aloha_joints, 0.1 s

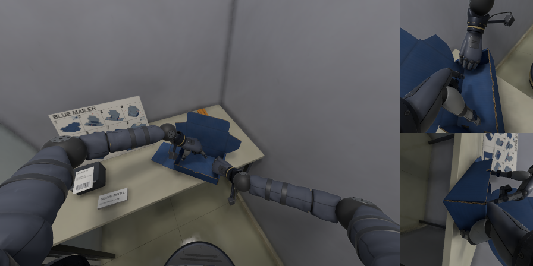R joints 40 37 -84 97 -9 -36 15, 532 -89 21, 66 -22 -72, 32 95 0, 9, tips 12 33 124, 21 60 124, 4 54 125, -13 55 121, -27 56 109. L joints 68 32 -94 82 96 -39 -41, 537 53 86, 4 0 -100, -17 99 0, 72, tips 15 12 123, 15 -106 124, 6 -44 74, -10 -40 66, -22 -39 60. Torso joints 772. Base. Camera 127 5 704, 69 4 -73, 5 -100 0
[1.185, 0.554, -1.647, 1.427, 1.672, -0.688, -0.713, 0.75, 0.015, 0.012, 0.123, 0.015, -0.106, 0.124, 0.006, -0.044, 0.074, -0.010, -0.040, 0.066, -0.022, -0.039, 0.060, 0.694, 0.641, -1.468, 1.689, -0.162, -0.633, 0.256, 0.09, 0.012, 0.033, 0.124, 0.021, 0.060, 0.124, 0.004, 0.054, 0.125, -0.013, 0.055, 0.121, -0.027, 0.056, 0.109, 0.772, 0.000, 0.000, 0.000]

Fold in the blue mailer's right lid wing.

[1.120, 0.499, -1.626, 1.309, 1.696, -0.670, -0.803, 0.75, 0.015, 0.012, 0.123, 0.015, -0.105, 0.124, 0.006, -0.043, 0.075, -0.010, -0.040, 0.066, -0.021, -0.039, 0.060, 0.670, 0.632, -1.458, 1.659, -0.212, -0.623, 0.269, 0.00, 0.015, 0.041, 0.122, 0.021, 0.059, 0.124, 0.004, 0.053, 0.124, -0.013, 0.055, 0.121, -0.027, 0.056, 0.109, 0.772, 0.000, 0.000, 0.000]
